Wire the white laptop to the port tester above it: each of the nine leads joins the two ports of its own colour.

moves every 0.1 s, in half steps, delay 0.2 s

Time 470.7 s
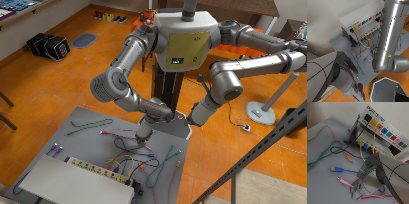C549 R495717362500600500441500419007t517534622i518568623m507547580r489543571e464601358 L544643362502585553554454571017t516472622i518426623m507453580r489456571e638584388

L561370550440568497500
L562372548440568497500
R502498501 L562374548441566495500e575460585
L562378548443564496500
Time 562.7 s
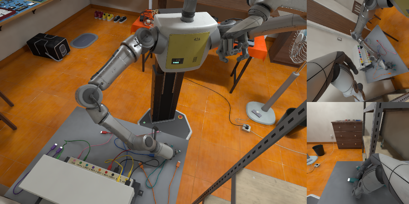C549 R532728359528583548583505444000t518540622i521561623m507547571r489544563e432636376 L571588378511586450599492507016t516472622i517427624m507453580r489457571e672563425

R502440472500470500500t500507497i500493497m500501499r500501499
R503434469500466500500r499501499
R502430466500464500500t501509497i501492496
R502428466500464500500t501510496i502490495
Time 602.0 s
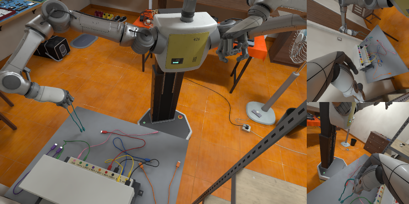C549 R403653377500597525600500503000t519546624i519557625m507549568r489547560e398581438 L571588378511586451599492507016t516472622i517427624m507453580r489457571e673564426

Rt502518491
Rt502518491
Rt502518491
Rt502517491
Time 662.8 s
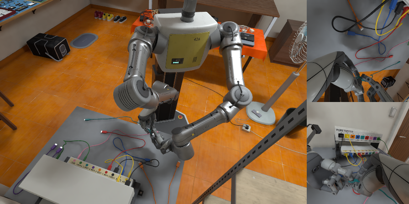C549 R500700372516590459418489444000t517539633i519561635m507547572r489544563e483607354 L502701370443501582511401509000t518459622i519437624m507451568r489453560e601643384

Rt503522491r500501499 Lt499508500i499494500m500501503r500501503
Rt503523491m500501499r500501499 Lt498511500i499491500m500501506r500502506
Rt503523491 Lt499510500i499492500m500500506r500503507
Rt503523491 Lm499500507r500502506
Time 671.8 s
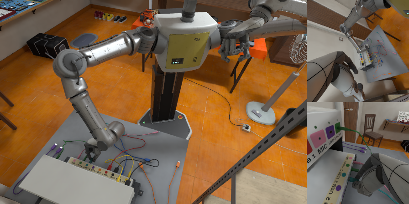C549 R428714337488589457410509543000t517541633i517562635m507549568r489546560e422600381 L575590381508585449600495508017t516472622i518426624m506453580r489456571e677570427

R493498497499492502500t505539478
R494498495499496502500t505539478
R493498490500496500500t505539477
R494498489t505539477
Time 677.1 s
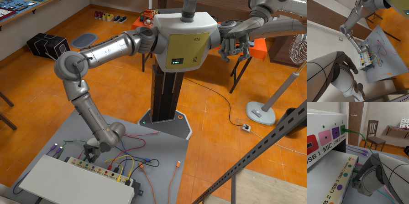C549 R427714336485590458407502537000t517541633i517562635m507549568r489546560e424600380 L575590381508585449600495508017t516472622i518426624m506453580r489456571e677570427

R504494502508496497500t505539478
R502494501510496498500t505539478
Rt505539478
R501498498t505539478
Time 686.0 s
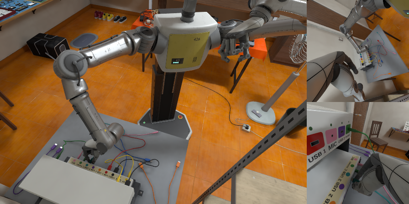C549 R426715335489592462405501532001t517539634i518563635m507549567r489547559e424599380 L575590381508585449600495508017t516472622i518426624m506453580r489456571e677570427

R505498513t500503499i500496499m500499504r500498504
R506498516497502501500i500497499m500499504
R504496511t501502499m500500504r500499503
Rm500500503r500499503
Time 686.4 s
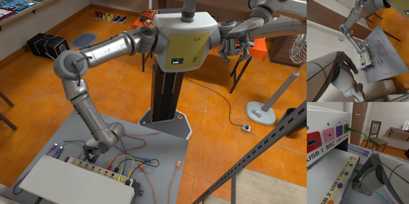C549 R427715336488591461406502533001t517539634i517563636m507548570r489545563e424600380 L575590381508586449600495508017t516472622i518426624m506453580r489456571e677570427

Rm500500503
R501498503t501502500i500498500r500500502
Rt501502500
Rt501502500i500498499m500500501
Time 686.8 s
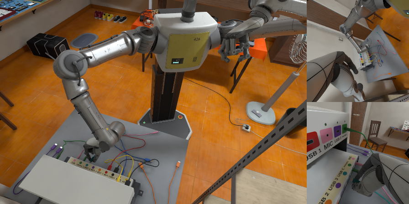C549 R427715337488591461406502533001t517538634i517563636m507547574r489544566e424600380 L575590381508585449600495508017t516472622i518426624m506453580r489456571e677570427

Rr500500501
Rt502506498i501496498m500500501 Lt500497500i500503500
Rt502512496i502490497m500500499r501500500 Li500503499
Rt503517494i503484494m500500497r500500497 Lt500499500i500501500
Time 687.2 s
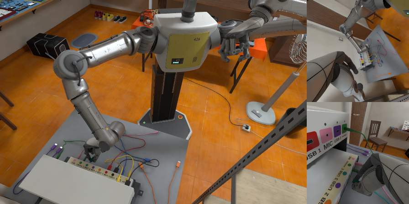C549 R427715337488591461406502533001t516538634i517563635m507547576r489545567e423600380 L575590381508585449600495508017t516472622i518426624m506453580r489456571e677570427

Rt503517493i503482493 Lt500498499i500502499
Rt502517494m500500497r500500497 Lt500499500i500501500
Rt502517494m500500497r500501497
R503496503t502517494m500500497r500501497 Li500501500
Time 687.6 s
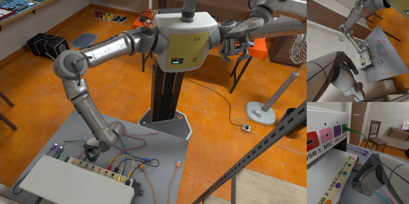C549 R427715337488591461406502533000t517540633i518563635m507547573r489545565e423600380 L575590381508585449600495508013t516470622i518428623m506453580r489456571e677570427

R504494506t502517494m500500497
R508490512t502517494m500501497r500501498
R511486525
R515484535
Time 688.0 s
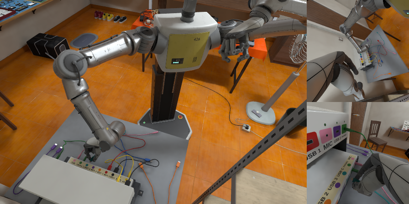C549 R427714337488591461406501533000t517540633i518563635m507548569r489546561e423599380 L575590381508585449600495508012t516469622i518428624m506453580r489456571e677570427

R518486541498498499500
R520486547498496499500 L499504502502496501500
R523486555498492499500 L490520493511488501500
R524486562497492501500e498490504 L477542483523476502500
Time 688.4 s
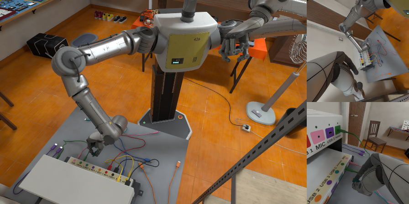C549 R430712344488591460405502532000t517540633i518563635m507549568r489546560e422598382 L575590381509586449600495509012t516469622i518428624m506453580r489456571e677570427

R526486563498492499500e491498511 L460570468540460505500
R531486562498490499500e484506515 L449594457552446506500
R539484564498486499500e489510510 L444608450559438505500
R553482562498480499500 L442614449562436504500
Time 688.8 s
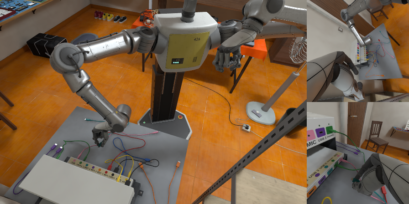C549 R436709356491590458404503527000t517540633i518563635m507549568r489546560e420596385 L569601377515595471596493528012t516469622i518428624m506453580r489456571e671570419

R573480556500472500500 L444618450562434504500e427546418
R588480547500468500500 L448620450561434506500e432556427
R601482540500464500500 L448622450561434506500e435564435
R606482533500460500500 L448624450561434506500
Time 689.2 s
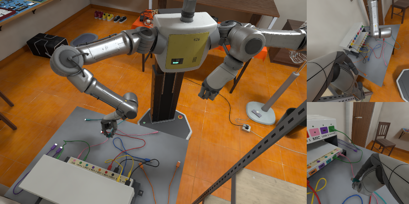C549 R448705368499590456401504510000t517540633i518563635m507549568r489546560e420598384 L557625368514596523575474561012t516469622i518428624m506453580r489456571e656577401

R607484525499460502500e596528425 L447624452558440502500
R610486515498462504500e615530423 L447626453557448500500
R613488503498466508500e620534430 L445628457556456497500
R613492494498468510500e629524438 L445626462555460495500
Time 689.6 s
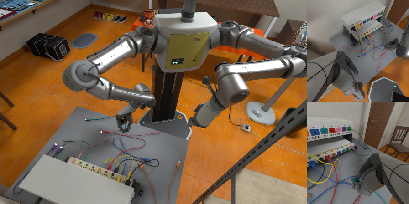C549 R470702374510590457402503483000t517540633i518563635m507549568r489546560e434603371 L545650360493576564546445570012t516469622i518428624m506453580r489456571e642591388

R611494489496470509500e657504445 L437626473555462495500
R601494487495474506500e648490460 L433624487554464496500
R577496491497482507500e602492479 L429624507554464496500
R549494494498488504500e568484491 L425612520555464495500
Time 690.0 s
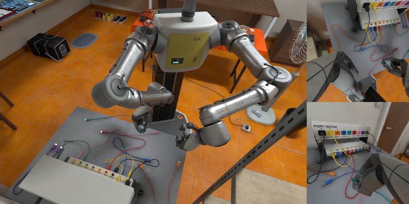C549 R493701372514590458408496461000t517540633i518563635m507549568r489546560e463608357 L531675353475545586526418551012t516469622i518428624m506453580r489456571e623611380

R522498499 L421602538553466496500
L429582544546470497500
L449556538532478497500
L471532529519486498500
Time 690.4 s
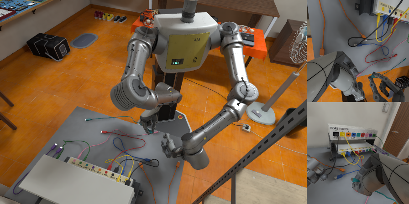C549 R502700371514590458411493455000t517540633i518563635m507549568r489546560e480607354 L515696358454511588514403519012t516469622i518428624m506453580r489456571e602634381

L489512515
L499502506503498499500
hold
hold
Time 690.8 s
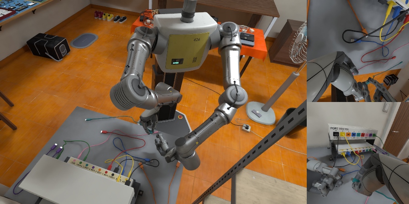C549 R502700371515590458411493455000t517540633i518563635m507549568r489546560e480606354 L509702362447500585512401508012t516469622i518428624m506453580r489456571e596643384

hold
hold
R501500503
hold
Rt504517494i502483494
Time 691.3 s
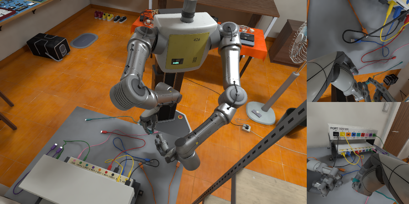C549 R502700371515590458411493455000t517540633i518563635m507549568r489546560e480606354 L509702362447500585512401507012t516469622i518428624m506453580r489456571e595643384

hold
hold
hold
L494484504488502479500t500499500
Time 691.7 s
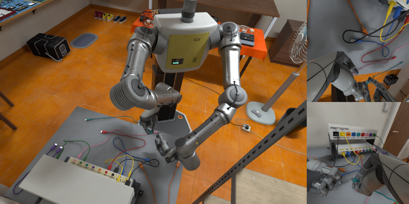C549 R502700371515590458411493455000t517541633i517563636m507549568r489546560e480606354 L509702362447500585512401508012t516469622i518428624m506453580r489456571e595643384

L484472506480504462500t500496500i500504500
L479476517484504468500t500497499i500503499
L480494528t500493498i501507498m500500498r500500498
L485504533t500499500i500502500m500500501r500500501e496496500
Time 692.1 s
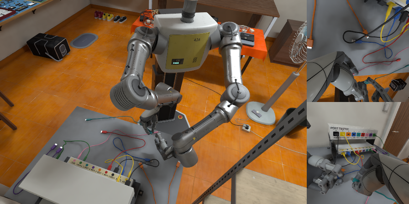C549 R502700370515590458411493455000t517541633i517563636m507549568r489546560e480606354 L508700362449513585499401514010t517468622i518429624m506453580r489456571e595636382

L488504530t500497500i500503500m500499500r501500500
L491502524t500502501i500499501m500499501r500500501
L492502518
Lm500500501
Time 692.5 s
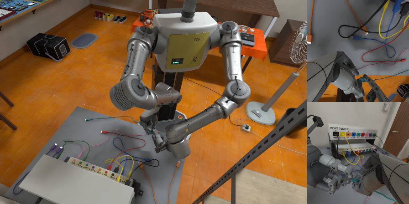C549 R502700370515590458411493455000t517541633i517563636m507549568r489546560e480606354 L504700367451518585493402517004t517464622i518433623m507453579r489456571e594633381

Li500501500
hold
hold
hold
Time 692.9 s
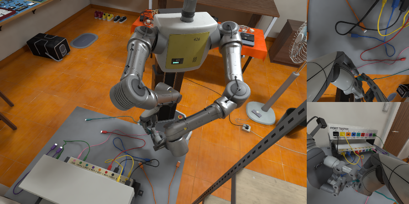C549 R502700371515590458411493455000t517541633i517563636m507549568r489546560e480606354 L502700369450518585493402517006t517465622i519433624m507453580r489456571e594633381

L498498505t500499500i500502500
L495498506t500497499i500503499
Lt500499500i500501500
L500498504
hold
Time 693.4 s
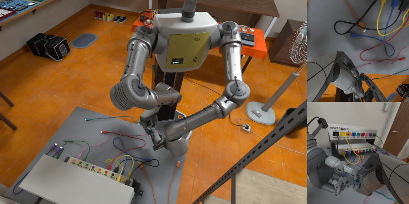C549 R502700371515590458411493455000t517541633i517563636m507549568r489546560e480606354 L502701370450518585493402517004t517464622i519435623m507453580r489456571e594633381

hold
Lt500499500i500502500
Lt501496500i501505500
hold
Lt501496500i500503500
Lt501496500i500500499
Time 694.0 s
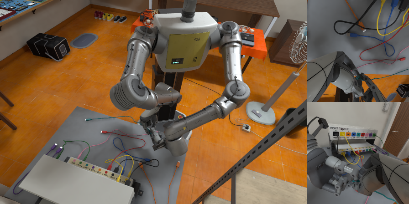C549 R502700371515590458411493455000t517541633i517563636m507549568r489546560e480606354 L502701370450518585493402517001t518462622i519437624m507453580r489456571e594633381

Lt501496500
Lt500498499i500505498
Lt500495497i501510496m500500497r500500497
Lt500491496i502513494
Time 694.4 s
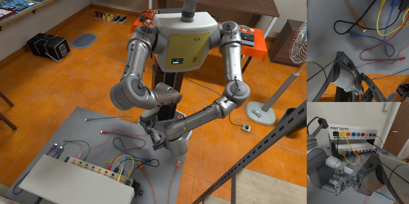C549 R502700371515590458411493455000t517541633i517563636m507549568r489546560e480606354 L502701370450518585493402517000t518458622i519436624m507453580r489456571e594633381

Lt500491497m500500496r500500497
Lt500491497i502511495m500500497r500500497
Lt500491497m500500497r500500497
Lt500491497m500500497r500500497
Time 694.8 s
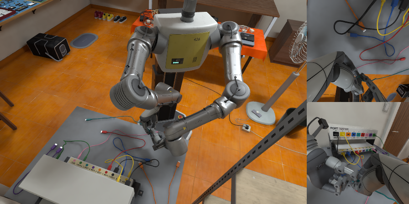C549 R502700371515590458411493455000t517541633i517563636m507549568r489546560e480606354 L502701370450518585493402517000t518458622i519439623m507453576r489456568e594633381

Lt500491497m500500497r500499497
Lt500491497m500500497r500499497
Lt500491497m500500497r500499497
Lt500492496m500500497
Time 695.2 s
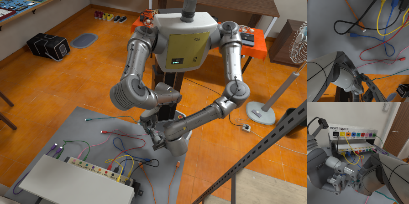C549 R502700371515590458411493455000t517541633i517563636m507549568r489546560e480606354 L502701370450518585493402517000t518458622i519439624m507453572r489456564e594633381

Rt503513496i502487496 Lt500492496m500499498r500499498
Rt501504499i501495499 Lt500492497m500499498
Rt500499500i500501500 Lt500492497m500499499r500499499
Lt500492497
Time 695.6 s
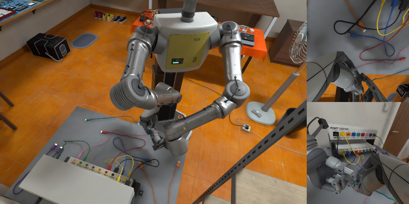C549 R502700371515590458411493455000t517541634i517564636m507549568r489546560e480606354 L502701370450518585493402517000t518458621i519438624m507452569r489454561e594633381

Rt500499500 Lt500492497r500499500
Ri500501500 Lt500491497
Rt500497500i500503500 Lt500491497
Rt499495499i499504499 Lt500491497
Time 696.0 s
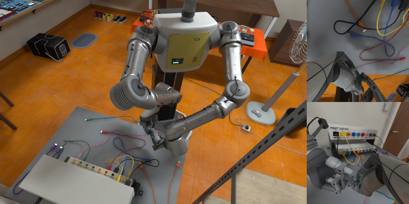C549 R502700371515590458411493455002t517539634i517565636m507549568r489546560e480606354 L502701370450518585493402517000t518458622i519439624m507452568r489453560e594633381

Rt499496500m500500502r500499502 Lt500491496
Rr500498505 Lt500491496
Rt500498501m499499507r500499506 Lt500491496
Rm499499504r500499506 Lt500491497
